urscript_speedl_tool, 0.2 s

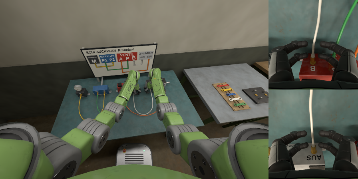R 162 743 510, 0 100 2, -100 0 -10, 28, tips 18 -23 132, 18 21 130, -18 21 130, -18 -21 130. L -4 743 488, 0 100 2, -99 0 -13, 28, tips 18 23 132, 18 -21 131, -18 -21 130, -18 21 130. Base. Head 0 54. Camera 778, 0 81 59, 100 0 0

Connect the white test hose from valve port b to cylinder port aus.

speedl(in_tool([-0.002, -0.001, -0.002, 0.00, 0.00, 0.00]), a=5) # right
rq_move(194) # right
set_thumb([0.000, 0.002, -0.005]) # right
set_index([0.000, -0.007, 0.003]) # right
set_middle([0.000, -0.005, 0.002]) # right
set_ring([0.000, 0.005, 0.002]) # right
speedl(in_tool([0.000, 0.000, -0.002, 0.00, 0.00, 0.00]), a=5) # left
rq_move(193) # left
set_thumb([0.000, -0.005, -0.008]) # left
set_index([0.000, 0.007, -0.003]) # left
set_middle([0.000, 0.005, -0.002]) # left
set_ring([0.000, -0.005, -0.002]) # left
set_base([0.000, 0.000, 0.00])
set_head([0.00, 0.00])
